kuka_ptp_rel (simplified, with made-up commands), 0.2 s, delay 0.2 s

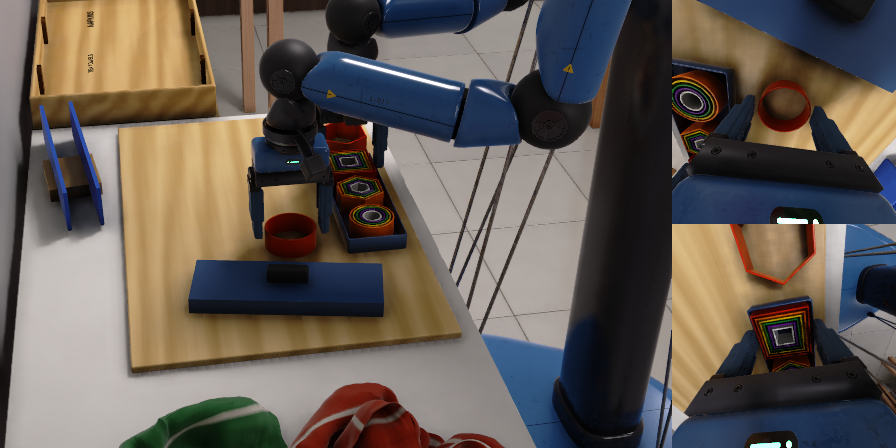R joints -31 -14 114 0 -100 -59, 310 -77 773, 0 0 -100, -100 0 0, 78. L joints -22 2 98 0 -100 -68, 421 79 770, 0 0 -100, 100 -1 0, 78. Torso joints 673. Base. Camera 611 1307 1550, -17 -83 -53, -98 19 2

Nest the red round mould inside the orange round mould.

R: PTP_REL {A1 -0.06, A2 -0.06, A3 1.19, A4 0.00, A5 -1.13, A6 0.06}
R: GRIP(83.2)
L: PTP_REL {A1 0.00, A2 0.06, A3 0.73, A4 0.00, A5 -0.79, A6 0.00}
L: GRIP(65.0)
